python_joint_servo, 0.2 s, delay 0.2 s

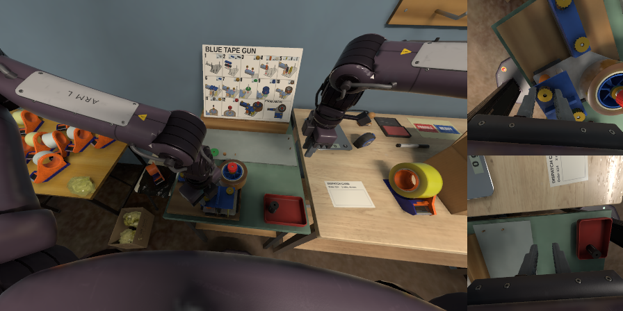R joints 128 39 -125 104 -74 25 60, 483 -207 1033, 0 -1 -100, -100 0 0, 25. L joints 117 35 -114 137 -69 9 65, 315 112 962, 0 0 -100, 83 -56 0, 30. Torso joints 735. Base. Head 6 53. Camera 130 7 1438, 60 6 -80, 10 -100 0
right.servo_j([2.232, 0.678, -2.186, 1.822, -1.287, 0.437, 1.049])
right.gripper.move(0.025)
left.servo_j([2.041, 0.612, -1.992, 2.385, -1.200, 0.159, 1.134])
left.gripper.move(0.030)
torso.move(0.735)
base.move(0.000, 0.000, 0.000)
head.move(0.099, 0.918)

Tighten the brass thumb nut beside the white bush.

left.servo_j([1.992, 0.625, -1.943, 2.381, -1.248, 0.146, 2.087])
head.move(0.101, 0.918)
